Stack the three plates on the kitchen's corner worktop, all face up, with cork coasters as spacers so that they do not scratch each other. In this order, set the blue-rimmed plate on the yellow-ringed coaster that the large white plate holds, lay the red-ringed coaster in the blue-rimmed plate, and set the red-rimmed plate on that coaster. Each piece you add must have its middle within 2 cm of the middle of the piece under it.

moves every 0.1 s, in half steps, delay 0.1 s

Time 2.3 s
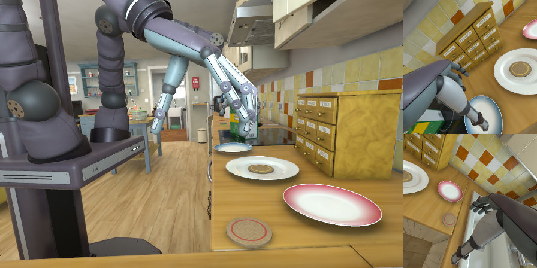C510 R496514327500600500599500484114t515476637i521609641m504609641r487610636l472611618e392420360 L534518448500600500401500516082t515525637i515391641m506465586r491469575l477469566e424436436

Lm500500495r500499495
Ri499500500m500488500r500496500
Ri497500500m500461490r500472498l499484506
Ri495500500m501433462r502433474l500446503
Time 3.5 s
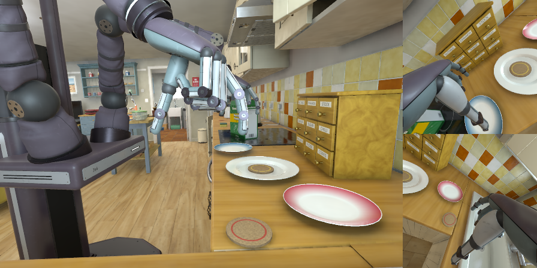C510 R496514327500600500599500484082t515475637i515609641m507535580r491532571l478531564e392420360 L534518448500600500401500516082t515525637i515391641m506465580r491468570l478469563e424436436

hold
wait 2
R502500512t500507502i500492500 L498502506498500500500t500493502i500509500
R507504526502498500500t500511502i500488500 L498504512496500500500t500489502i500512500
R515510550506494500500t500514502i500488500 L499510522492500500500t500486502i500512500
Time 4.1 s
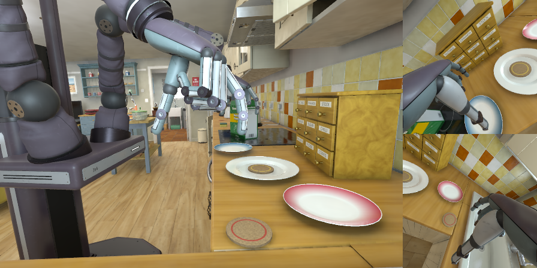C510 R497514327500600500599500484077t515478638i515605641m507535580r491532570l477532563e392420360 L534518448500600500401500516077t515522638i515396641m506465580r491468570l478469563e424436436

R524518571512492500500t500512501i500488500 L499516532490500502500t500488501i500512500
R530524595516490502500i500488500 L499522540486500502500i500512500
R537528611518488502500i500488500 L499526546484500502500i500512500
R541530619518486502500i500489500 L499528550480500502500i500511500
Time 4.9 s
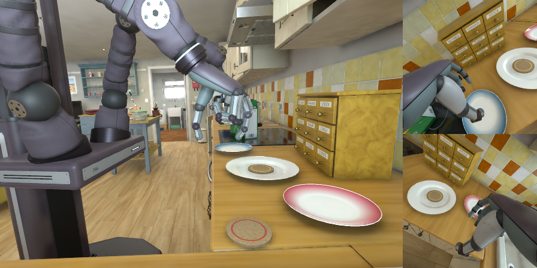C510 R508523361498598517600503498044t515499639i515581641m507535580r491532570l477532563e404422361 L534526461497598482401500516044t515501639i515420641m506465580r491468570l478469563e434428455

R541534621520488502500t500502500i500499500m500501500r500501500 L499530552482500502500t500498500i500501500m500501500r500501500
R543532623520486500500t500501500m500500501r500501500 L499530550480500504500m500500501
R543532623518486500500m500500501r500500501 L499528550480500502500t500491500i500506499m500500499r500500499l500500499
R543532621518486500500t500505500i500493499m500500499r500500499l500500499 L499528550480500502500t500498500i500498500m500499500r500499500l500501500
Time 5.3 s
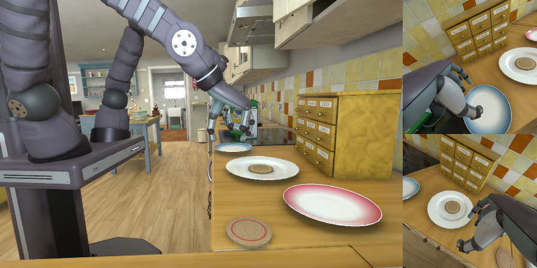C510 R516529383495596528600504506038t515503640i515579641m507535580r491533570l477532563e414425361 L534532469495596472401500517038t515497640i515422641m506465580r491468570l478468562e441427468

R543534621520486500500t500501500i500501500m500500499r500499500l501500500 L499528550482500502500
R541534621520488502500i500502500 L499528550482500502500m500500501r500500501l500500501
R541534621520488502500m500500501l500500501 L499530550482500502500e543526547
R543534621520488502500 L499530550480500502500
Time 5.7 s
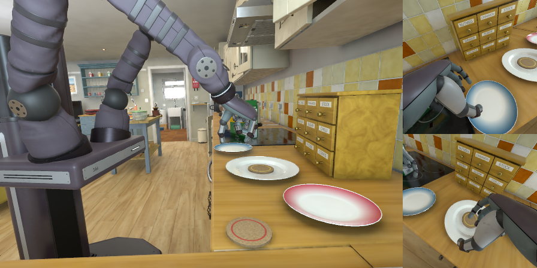C510 R523535404491592538599504514037t515505640i515579640m507535579r491532570l478532562e427431362 L534537477493592461401500517037t515495640i515421640m506465580r491468570l478469563e448429479

R543534621520486500500 L499530550480502502500
R543534619520486500500 L499530550482502502500
R541532619518488500500 L497530548482500504500
R537530609518490500500 L499526544484500504500
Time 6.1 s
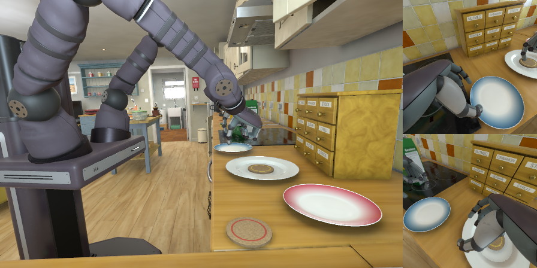C510 R531541426487587548597502523038t515505640i515579640m507535580r491532570l478532563e440441365 L534542485491587451402500518038t515495640i515421640m506465580r491468570l478468563e455434487

R532526595516490500500 L499524538486500502500
R524520569512492500500 L499516528488500500500
R515512546 L496512516492500500500
R507504524504498500500 L498504508
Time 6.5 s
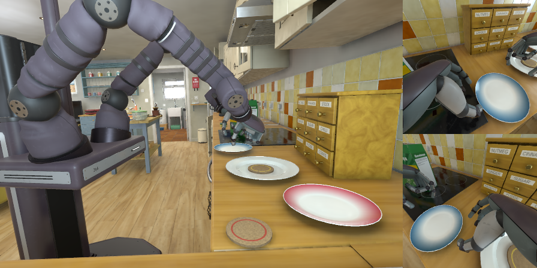C510 R536546442483583554596501529038t515505640i515579640m507535580r491532570l478532563e451451368 L534546491490582444402500517038t515495640i515421640m506465580r491468570l478468563e461439494

hold
hold
hold
hold
hold
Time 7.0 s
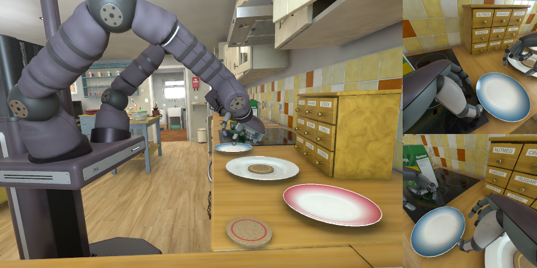C510 R537546444483582555596500529038t515505640i515579640m507535580r491532570l478532563e452453369 L534546491490582443402500518038t515495640i515421640m506465580r491468570l478468563e462440495

L496496500
R496496498
L496496498
hold
R498498498
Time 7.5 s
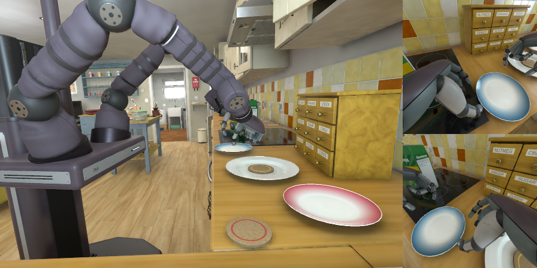C510 R537546444483582555596500529038t515505640i515579640m507535580r491532570l478532563e452453369 L534546491490582444402500518038t515495640i515421640m506465580r491468570l478468563e461440495

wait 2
R498506500 L496506498
R496518502 L496516496
R494534502 L494534490e520520494
R492546504 L494544486
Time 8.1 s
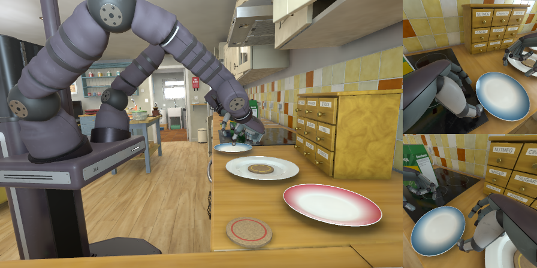C510 R537547444483582555596500529038t515505640i515579640m507535580r491532570l478532563e453454369 L534547491490582444402500518038t515495640i515421640m506465580r491468570l478468563e462440495

R490548508 L494546484
R490540512 L494538482
R490526520 L493526478
R491516522 L493516474
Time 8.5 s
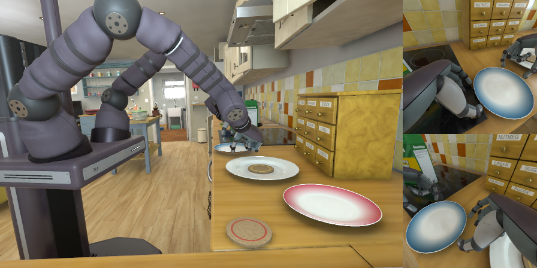C510 R536555445483582555596501529038t515505640i515579640m507535580r491532570l478532563e455458369 L533555489490582444402500518038t515495640i515421640m506465580r491468570l478468563e465444494

R491508524 L493508474
R491502522 L493504476
R494492516 L496496482500500500500t499500500
R496482508 L498482490
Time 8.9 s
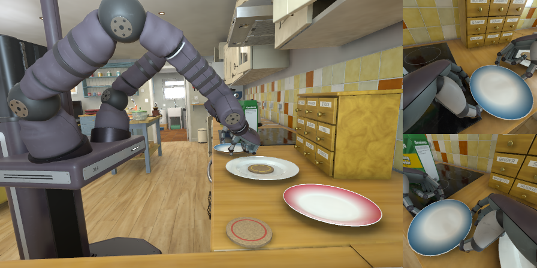C510 R535557449483582555596500529038t515505640i515579640m507535580r491532570l478532563e456458372 L532557485490582444402500518038t516495640i515420640m506465580r491468570l478468563e466444493

R496468504 L498466492t501500500
R496454502 L498452494i500501500
R496442504t503500500 L498442494t503499500e474472489
R496440504t504500500 L498440496t504498500
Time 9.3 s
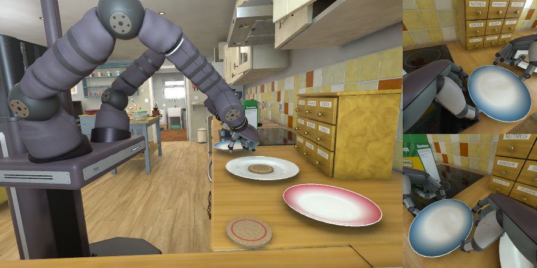C510 R534554450483582555596500529038t513505640i515580640m507535580r491532570l478532563e455455372 L532553484490582444402500518039t512497640i515420640m506465580r491468570l478468563e463441493

R496450504 L498452496
R498464502t504501500 L498464496t505498500
Rt504501500 L498480494t505498500
Rt504501500i501499501 Lt506498500
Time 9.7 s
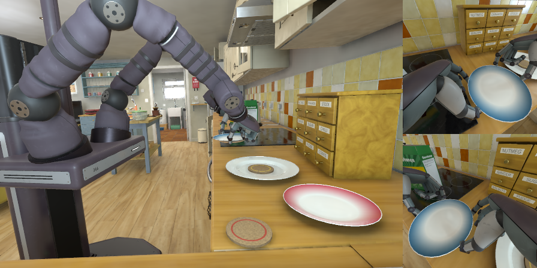C510 R534545450483582555596500529039t514504640i515580640m507535580r491532570l478532563e452451373 L532545484490582444402500518039t513496639i515421640m506465580r491468570l478468563e459437492

Lt506498500
Rt505501500
Ri501499500
L500496494
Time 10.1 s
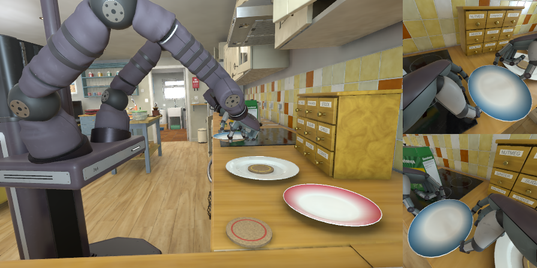C510 R534545449483582554596500529038t514504639i515579641m507535580r491532570l478532563e452450373 L532545484490582444402500518038t514496639i515421640m506465580r491468570l478468563e458436491

R498496496 L502496486t506498500
R500496482502504498500i500499499 L505496474500502500500
R501496460502506498500t504501500 L511496450500504500500t506497500
R504496438500508500500 L516496428500508500500
R506496414500510500500 L524496401498510500500
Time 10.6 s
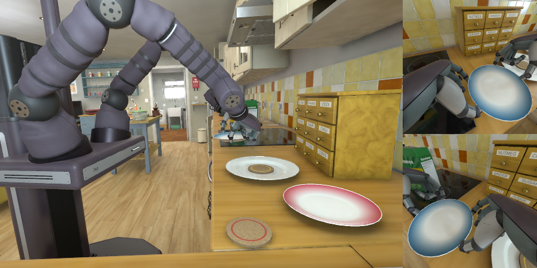C510 R535545446484582555596500528038t515504639i515579640m507535580r491532570l478532563e451450371 L533544481489582444402500519038t515495639i515421640m506465580r491468570l478468563e459437490

R509496394500512500500t503501500 L527496387500512500500e511516444
R509496382500514500500 L531496377500512500500t503499501e512518436
R511496378500514500500 L531496371500514500500e512522434
R511496378500514500500t502501500 L531496371500512498500e512524438
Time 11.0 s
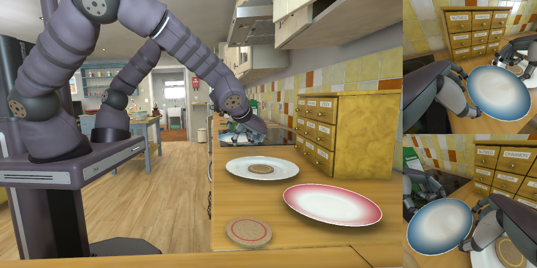C510 R537545430488582556598500521038t516505639i515579640m507535580r491532570l478532563e447450362 L537544464485582445403500526037t517495639i515421640m506465580r491468570l478468563e460439482

R511496380500514500500 L531496371500514498500t502498500e512530438
R511496380500514500500 L531496371500512498500t502498500e512532436
R511496382500516500500t501501500 L531496373500514500500e512538438
R511498386502514500500 L529498377498512500500e513540440
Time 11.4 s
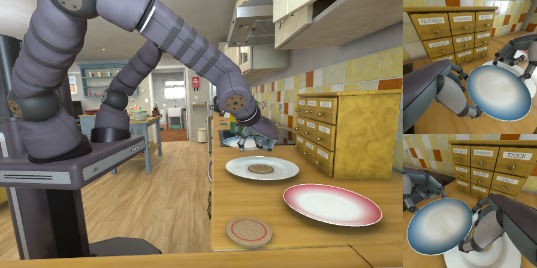C510 R539545409492582556599500513038t516505639i515579640m507535580r491532570l478532563e442452352 L543544443480582446406500534038t516495640i515421640m506465580r491468570l478468563e462443472

R509500392502514500500 L527500383498512500500t502498500
R508508412500510500500 L522508403498510500500
R504516434500508500500i500500501 L516518428t501499500
R503530466t501501501 L509530458500504498500
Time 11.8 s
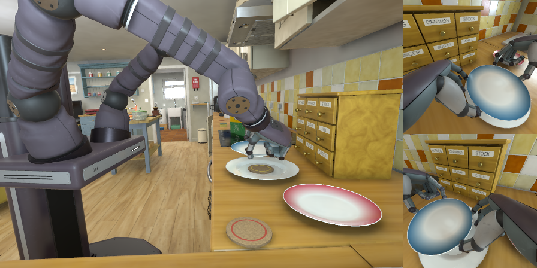C510 R541545390497582557600500505038t516505639i515579640m507535580r491532570l478532563e439454345 L547545424476582448409500541037t516495640i515421640m506465580r491468570l478468563e464450463

R502536486 L504538480
R500536498i500499500 L500536494
R498528496t501498500i500502500 L502528506t501502500i500496500
R499510458t501497500 L517510542
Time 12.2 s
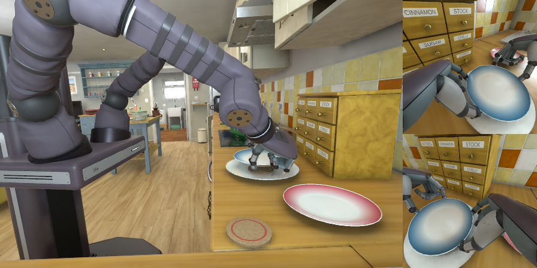C510 R542551385498582558600500504038t515504640i515580641m507535580r491532570l478532563e440459342 L549551418475582448410500543038t515496640i515421640m506465580r491468570l478468563e467455461

R498496422i500503499 L530494575500498500500t501503500e523518529
R500488430 L528488569
R497486472t499499499 L511486530
R498486506 L496488498t499500500
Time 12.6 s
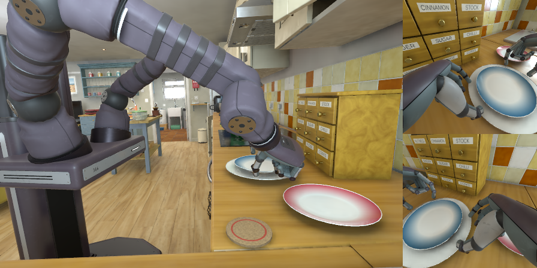C510 R542552375498582557600500503042t516502640i515583640m507535580r491532570l478532563e438462338 L553552427476582448409500542042t516498640i515417640m506465580r491468570l478468563e470457464

R498486510i500499500 L494486492t499500500
R498488508 L496488496
hold
hold
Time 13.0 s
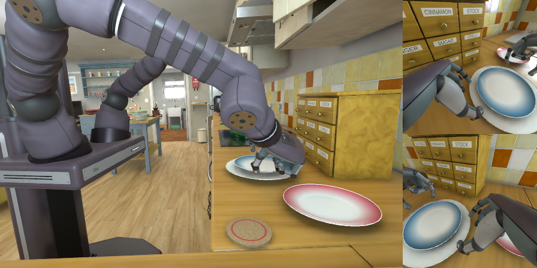C510 R542550376498582558600500503043t515501639i515582640m507535580r491532570l478532563e438461338 L552550426476582448409500542043t515499640i515417640m506465580r491468570l478468563e469456464

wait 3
R498498502
L498498502
R498498504
hold
hold
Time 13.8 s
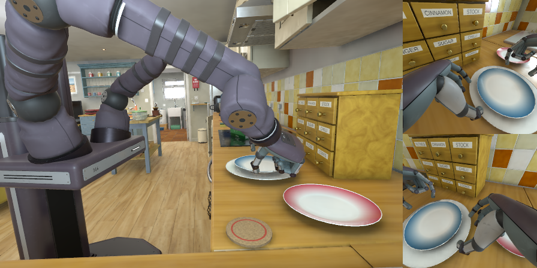C510 R542550376498582558600500504042t515501639i515582640m507535580r491532570l478532563e438460339 L552550426476582448409500542043t515499640i515417640m506465580r491468570l478468563e469456464

hold
L498498502
hold
R498488500 L498490502
R498480500 L496480502
R498478500 L496480502e498488516
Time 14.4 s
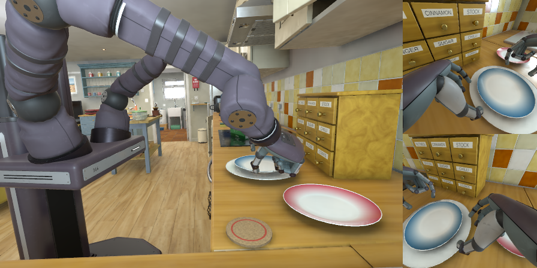C510 R542550377498582558600500504042t515501639i515582640m507535580r491532570l478532563e438460339 L552550427476582448409500542043t515499640i515417640m506465580r491468570l478468563e469456464

Le503486536
Le509488554
L500496502e511490560
Le509492560
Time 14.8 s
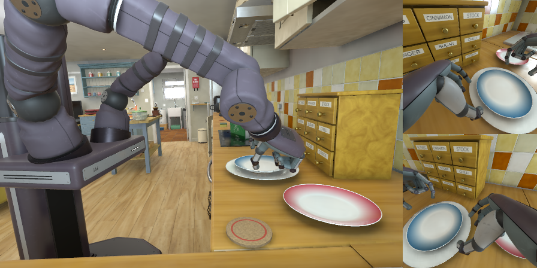C510 R542547376498582557600500504042t515501639i515582640m507535580r491532570l478532563e437459339 L552548427475582448409500542043t515499640i515417640m506465580r491468570l478468563e469453469

Le509496558
Le509500558
Le509502556
Le509504554
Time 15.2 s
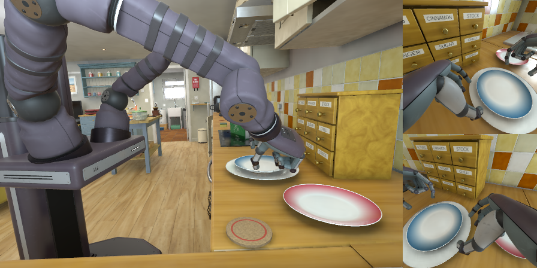C510 R542547376498582558600500504042t515501639i515582640m507535580r491532570l478532563e437459339 L552547427476582448409500542043t515499640i515417640m506465580r491468570l478468563e470451479

Le509506550
Le507510548
Le507512548
Le507512546
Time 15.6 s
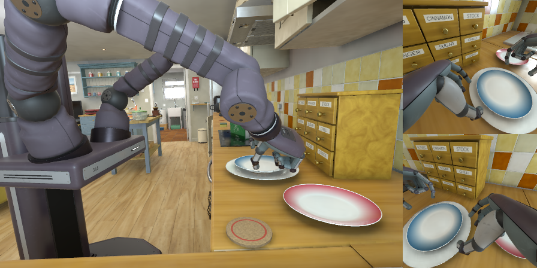C510 R542547376498582558600500504042t515501639i515582640m507535580r491532570l478532563e437459339 L552547427475582448409500542043t515499640i515417640m506465580r491468570l478468563e471452488

R498496502 Le507512544
Le507514542
Rt500501500i500498500 Lt500499500i500502500e505516542
R496486494498502502500t500511500i500488500 L490484496500500496500t500489500i500512500
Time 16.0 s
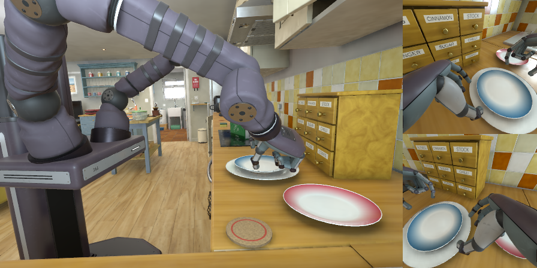C510 R542547377498582558600500504042t515501639i515582640m507535580r491532570l478532563e437459339 L552547427475582448409500542043t515499640i515417640m506465580r491468570l478468563e472454496

R492470484494504502500 L476464487500500492500
R485464468490508506500i500488500 L449456469500502484500i500512500
R477474451484512508500t500505500i500495500 L423464452501502474500t500496500i500512500
R470488437482516510500i500496500 L401482440503502468500t500497500i500510500
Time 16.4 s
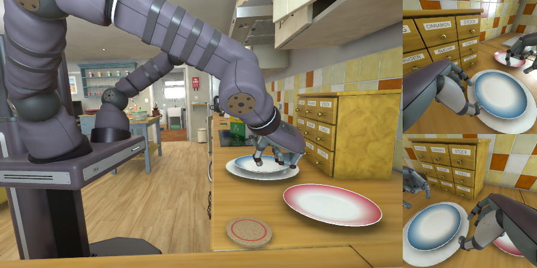C510 R541544374498583555600501501026t515512639i515570640m507535580r491532570l478532563e435455341 L549543424479583448410504543027t515488640i515429641m506465580r491468570l478468563e470450501

R468494429478516513500t500504500i500496500 L388494433503502464500t500496500i500505500
R466494423478518513500t500495500i500499500 L382500429503502462500t500494500i500503500
R466494423476518515500t501505500i501490498m500500498r500501499l500500498 L380504427501502462500i500501500e492494518
R464494423476518515500t500504500i500499500m500499500r500501500l500499500 L380506427501502462500t500494499i501510498m500500499r500500499l500500499
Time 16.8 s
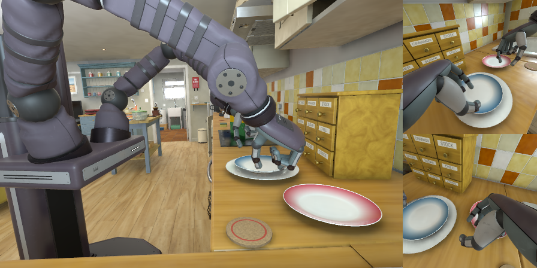C510 R536543362497589546599508491021t515515639i515565640m507535580r491532570l478532563e432447345 L532541413496586450413521544018t515484640i515438641m507465580r491468570l478468563e463443505

R466496425476518515500t500502500m500499500e491470526 L380508425501502462500t500495500i500501500m500501500r500501500l499500500
R466498423476518515500t500501500i500502501m500500501r500500501l500500501e493476524 L380512425501502462500t500491498i501508497m500500499r500500499l500500499
R466500423476518515500t500502500i500502500e497480526 L382514425501502460500t500498500i500496501
R466500423476518515500i500501500 L382516427501502460500m500499500r500499500l500500501
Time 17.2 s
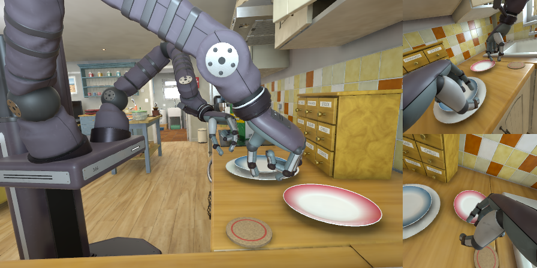C510 R530543348493594534597514479018t515517639i515564640m507534580r491533570l478531563e430441350 L513543400515586450420540545007t515476639i515443640m507465580r491468570l478468562e464443503

R466502425476516515500 L382516427501502460500i499495502m500500501r500500501l500500501
R466504425476518513500 L382516427501502462500
R468508425476518513500 L382518427503502462500e527552373
R470514433478516513500 L390516433503502464500
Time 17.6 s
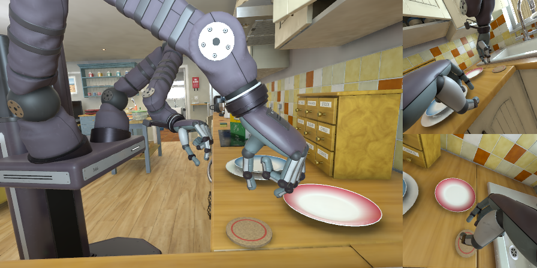C510 R524543333488597522592519467015t515519639i515564640m507535580r491533570l478532563e430438354 L493546387533580451432557547009t515476639i515440641m507465580r491468570l478468563e469448488

R475518443480514512500 L401514440501500468500
R479518457484510510500 L425510456499500474500
R485514470488508506500 L447506469500500482500
L472504485500500490500
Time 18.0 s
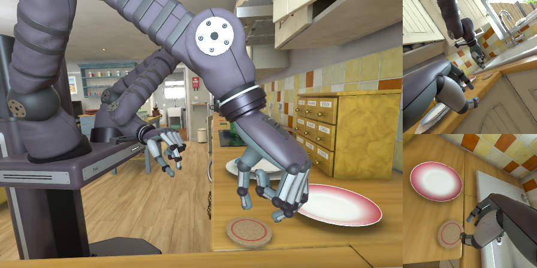C510 R520547322483598512587521456015t515519639i515564640m507535580r491533570l478532563e433438358 L477548376548573451445568548009t515476639i515440641m507465580r491468570l478468563e471457466

R496502496
L496500500500500498500
hold
hold
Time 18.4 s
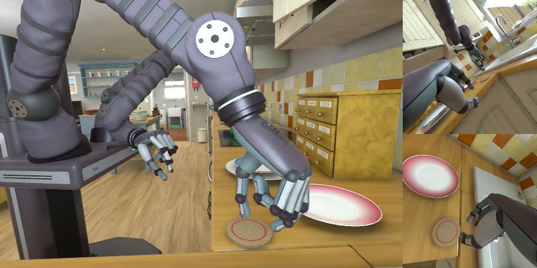C510 R519548320482598510586521454015t515519639i515564640m507535580r491533570l478532563e434439359 L473549374551571452448571548009t515476639i515440641m507465580r491468570l478468563e470459461

L498498502
hold
hold
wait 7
R498506502
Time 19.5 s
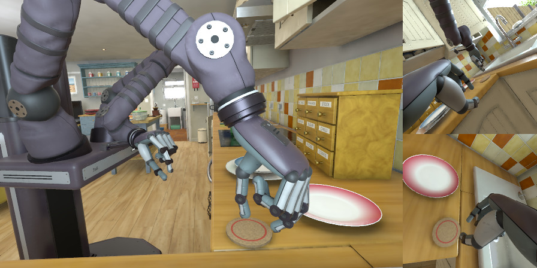C510 R519548320482598510586521454015t515519639i515564640m507535580r491533570l478532563e434439359 L473549374552571452448571548009t515476639i515440641m507465580r491468570l478468563e470459461

R498518504
R498534504
R500542506
R496536508
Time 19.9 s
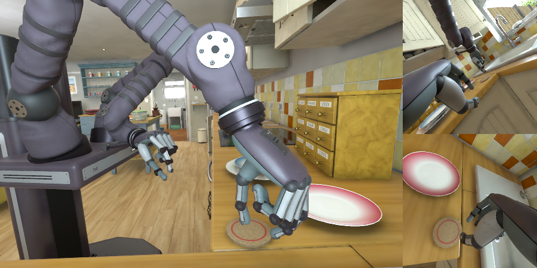C510 R519552320482598510586521454015t515519639i515564640m507535580r491533570l478532563e436440359 L473549374552571452448571548009t515476639i515440641m507465580r491468570l478468563e470459461

R492526514
R483514526
R475504541
R467500553
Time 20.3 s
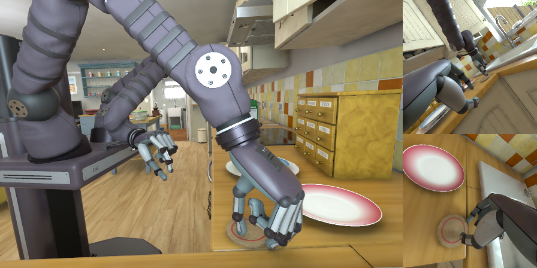C510 R517556323482598510586521454015t515519639i515564640m507535580r491533570l478532563e438441360 L473549374552571452448571548009t515476639i515440641m507465580r491468570l478468563e470459461

R463498559
R461498561i500500501
R461498559
R463500557
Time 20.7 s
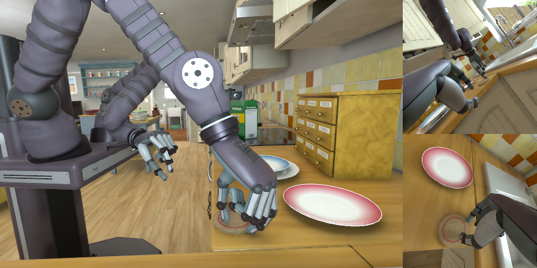C510 R511556332482598510586520454015t515519639i515564641m507535580r491533570l478532563e436436368 L473549374552571452448571548009t515476639i515440641m507465580r491468570l478468563e470459461

R467500553
R475500543
R481500530i500501500
R490494514498500498500
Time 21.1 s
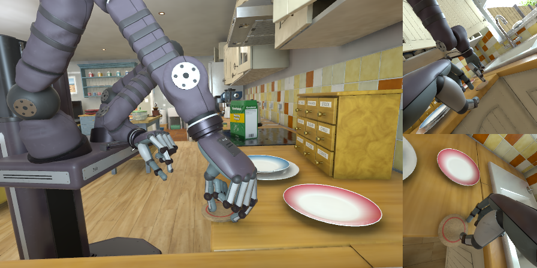C510 R506556340483598510586520454015t515519639i515564641m507535580r491533570l478532563e435432376 L473549374552571451448571548009t515476639i515440641m507465580r491468570l478468563e470459461

R496484504498500496500t500494500i500507500
R506468494498500490500t500485500i500517500
R516454488500498486500i500514500
R528454481506494486500i500508500
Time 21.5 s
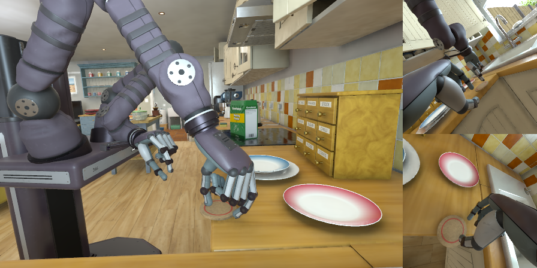C510 R506553341486599509587517454030t515510640i515576641m507535580r491533570l478532563e434430379 L473549374552571452448571548009t515476639i515440641m507465580r491468570l478468563e470459461

R539462477512490486500 L502500498
R549476469518488486500 L514506486
R555486467520488486500 L527512469
R559492463522488483500e489552384 L539518457
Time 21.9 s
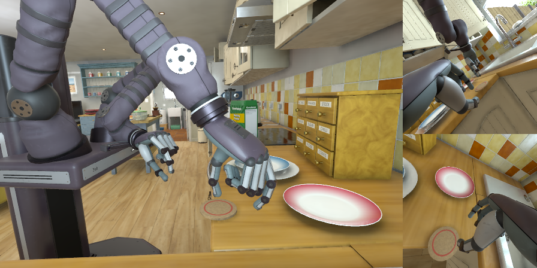C510 R514548337493599515591512460038t515505639i515580641m507535580r491533570l478532563e428430367 L475549373552571452448571548009t515476639i515440641m507465580r491468570l478468563e470459461

R565494462524486481500e495564392 L547522449
R571496460526484479500e501580392 L553524443
R577498458530482479500 L558526437
R577498456530484479500 L560526435
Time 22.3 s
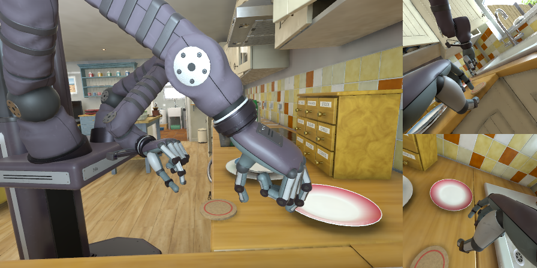C510 R526548331501596528595508469038t515505639i515580641m507535580r491533570l478532563e427440348 L483553363552571452448571548009t515476639i515440641m507465580r491468570l478468563e471464458

R571498458528486479500 L555526441
R555498467524488483500 L543520453
R538498479516492488500 L529512469
R522498489510496492500 L516506484
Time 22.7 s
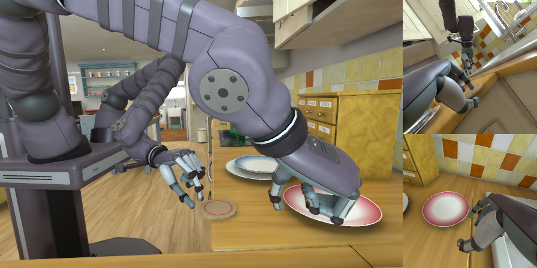C510 R538547324508590543598502479038t515505639i515580641m507535580r491533570l478532563e429458333 L492558353552571452448571548009t515476639i515440641m507465580r491468570l478468563e472470453

R510498498 L506500494
Le504508502
hold
hold
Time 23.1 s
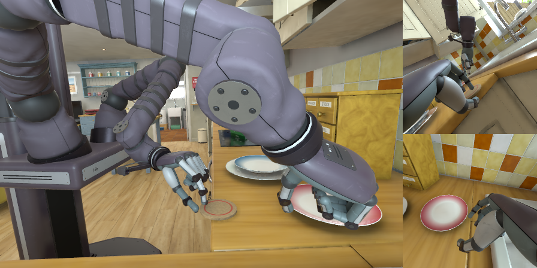C510 R540547323510588546598500480038t515505639i515580641m507535580r491533570l478532563e430463330 L494558351552571452449571548009t515476639i515440641m507465580r491468570l478468563e472471452

hold
L504500500
L510500498
L518502496
L524500495
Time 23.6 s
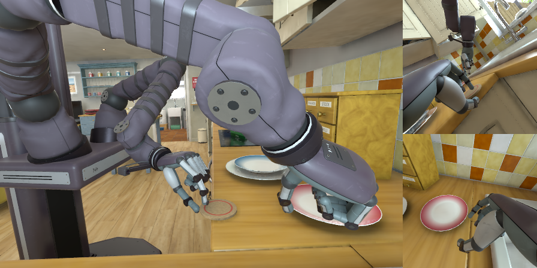C510 R540547323510588546598500480038t515505639i515580641m507535580r491533570l478532563e430463330 L495559351552571452448571548009t515476639i515440641m507465580r491468570l478468563e472472453

L524500495
L518500496
L510500498
hold
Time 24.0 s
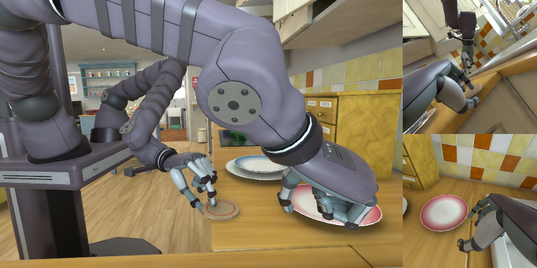C510 R540547323510588546598500480038t515505639i515580641m507535580r491533570l478532563e430463330 L499559350552571452448571548009t515477639i515440641m507465580r491468570l478468563e473473453

hold
Lt500495500i500506499
hold
Lt500495500i500506500
